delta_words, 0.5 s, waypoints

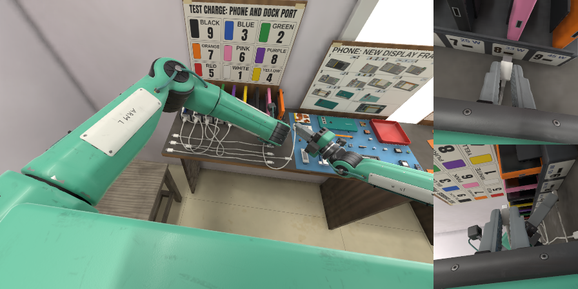R 317 515 459, -60 0 80, 1 100 0, 11. L 221 597 521, 10 71 69, 99 0 -14, 15. Base. Camera 630, 0 81 59, 100 0 0

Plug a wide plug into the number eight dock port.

R right 0 close 11 L right 2 away 11 close 15 B500500500
